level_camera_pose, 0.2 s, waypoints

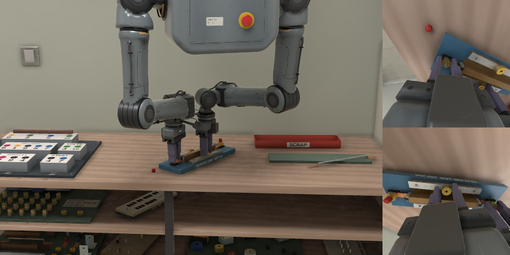R 52 665 2062, 0 100 0, -39 0 -92, 31. L -67 665 1979, 0 100 0, 44 0 90, 23. Base. Camera 713, 0 27 96, 100 1 0
R513666765500600500461500408031 L483666745500600500544500590023 B500500500

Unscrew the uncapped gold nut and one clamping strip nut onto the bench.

R513666766500600500452500412032 L483666745500600500554500584037
